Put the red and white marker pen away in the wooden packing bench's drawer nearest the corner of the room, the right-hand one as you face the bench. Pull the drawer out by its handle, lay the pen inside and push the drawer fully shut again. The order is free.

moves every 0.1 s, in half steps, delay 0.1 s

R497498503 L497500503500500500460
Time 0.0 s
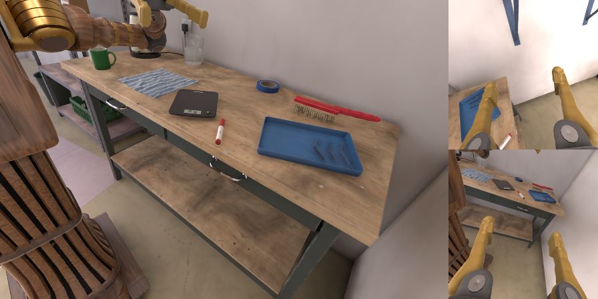C537 R409544271561529574578494438100e323475257 L480512358561524425423494436100e436542464

R498498501 L504510501506500501460
L519530498516500504460
L538554497528500505461
L550574496535498506500
L553590494542496506500
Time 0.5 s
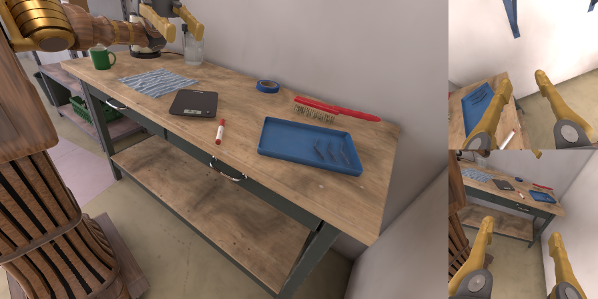C537 R409544272560529574579494438100e323475257 L485519357560534428423500436044e438540463

L552598496545494503500
L546602499545490501500
L539604501544488498500
L528606503542486496500
L522606503541484493500
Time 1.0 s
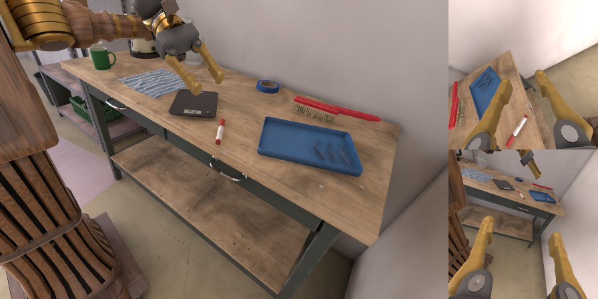C537 R409544272560529574579494438100e323475257 L496542355564556447427521434044e444532459

L515608506539482491500
L510608509540480489500
L505608512538480487500
L501608513539478485500
L497608514537478484500
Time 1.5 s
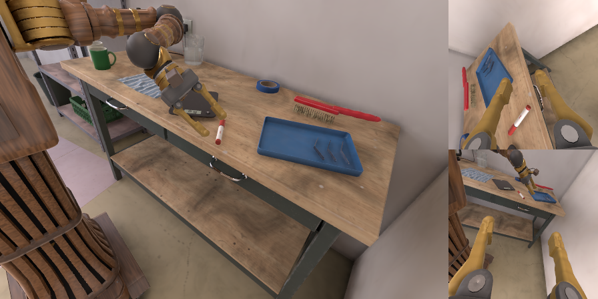C537 R409544272560529574579494438100e323475257 L499564356573563473438544435044e454526449

L493606513535478484500
L490606514535478484500e567504360
L488606518535478482500e557520347
L487610520535478482500e547528340
L489608522535480482500e533532329
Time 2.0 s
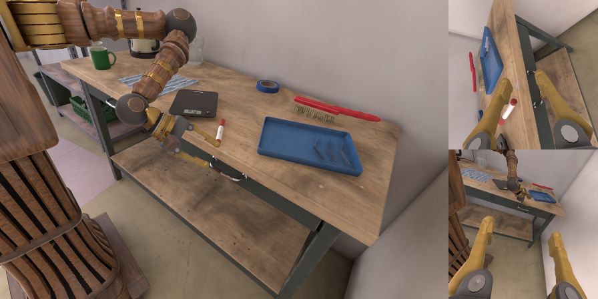C537 R409544272561529574578494438100e323475257 L498591359584555506458570443044e467525426

L493604527537482482500e519532328
L502600535537484482500e504534330
L515586547539486485500e493534356
L527570558537488490500e486532386
L531548559532488495500e486526421
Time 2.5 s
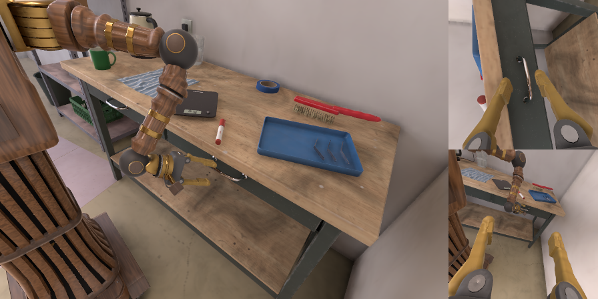C537 R409544272561529574578494438100e323475257 L499614367588537531476589462044e471531393

L527530552523488499500e488512439
L516518535514490501500e490510456
Le492510471
hold
hold
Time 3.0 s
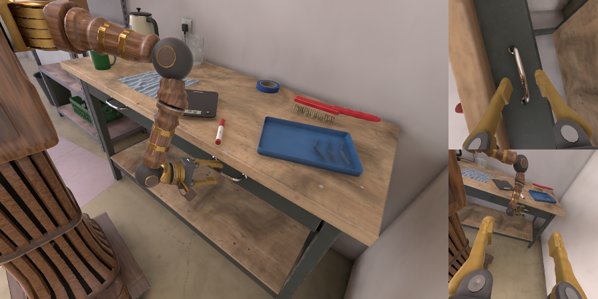C537 R409544272560529574579494438100e323475257 L504620375586530542479594473044e469534382

hold
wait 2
L497496503
L497496505
L497496505
hold
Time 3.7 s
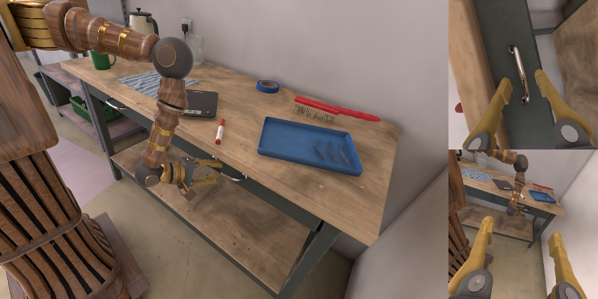C537 R409544272560529574579494438100e323475257 L504620375585531542479594473044e469534382

hold
L511500507500500500490
L524504512
L531506516
L527506515
L518504512
